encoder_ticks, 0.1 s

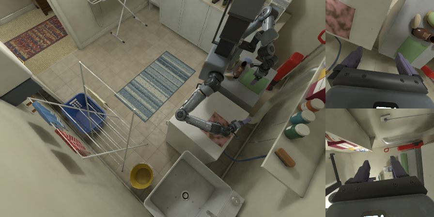R joints -38 49 51 125 -41 38 -28, 401 -357 1136, 62 78 0, 0 0 -100, 59. L joints 158 7 -110 108 -51 60 -159, 319 -35 1241, 0 0 -100, 0 100 0, 94. Torso joints 476. Base. Camera -28 -1037 2282, -16 37 -91, 89 46 3
1617,2608,2632,3474,1581,2475,1732,59,3849,2123,793,3278,1469,2734,241,94,476,0,0,2048

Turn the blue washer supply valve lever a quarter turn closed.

1677,2680,2555,3367,1614,2486,1718,59,3848,2124,793,3278,1469,2734,241,94,476,0,0,2048
